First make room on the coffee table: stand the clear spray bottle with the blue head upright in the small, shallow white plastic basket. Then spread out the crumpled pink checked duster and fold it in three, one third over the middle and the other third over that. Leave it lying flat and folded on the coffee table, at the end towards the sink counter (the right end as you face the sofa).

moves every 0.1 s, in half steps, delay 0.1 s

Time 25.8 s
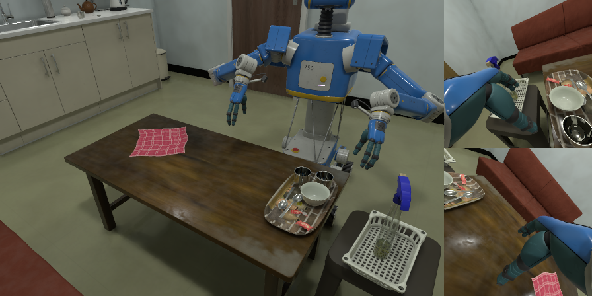C531 R514636539500600500450500414096t515488623i521606624m504606625e494618631 L614643468468595494518513598093t515507624i521399625m504399625e705626528

L458474561502528472500
L456476561502528472500t500503499i500497499m500497500
L456476563502528472500
L462478557502526474500i500497499m500498500
L469480546501520480500t500501500m500498500
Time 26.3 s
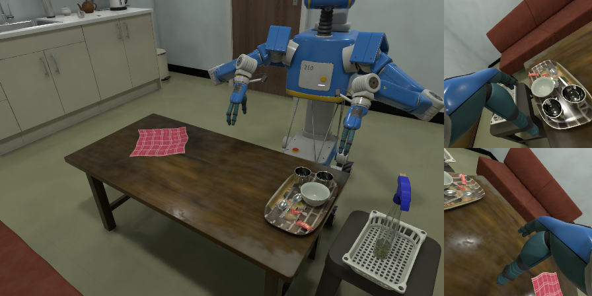C531 R514636539500600500450500414096t515488623i521606624m504606625e494618631 L604638483492600499543504590096t515511623i521396625m504395626e694620519

L480488529501512488500
hold
hold
L502498500500500500500
hold
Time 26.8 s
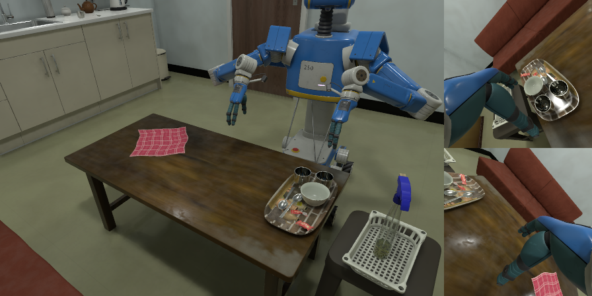C531 R514636539500600500450500414096t515488623i521606624m504606625e493618631 L601636488500600500550500587096t515512623i521394624m504394626e691619517

hold
L500496502
B500499500
B499495501
B498489501
B497482502
B497477502
